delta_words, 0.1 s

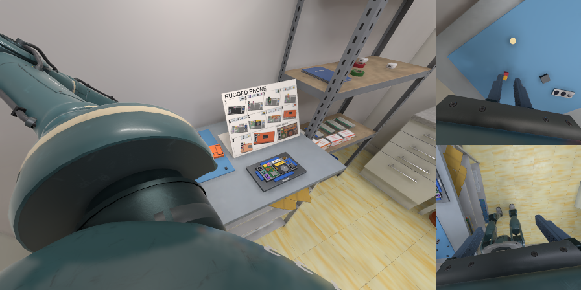R 322 193 -36, 0 100 0, 53 0 -85, 110. L -347 510 491, 0 100 0, 94 0 -34, 24. Base. Head 58 43. Camera 563, 0 68 73, 100 0 0

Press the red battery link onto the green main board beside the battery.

R right 0 L left 4 down 6 tipaway 0 B500500500
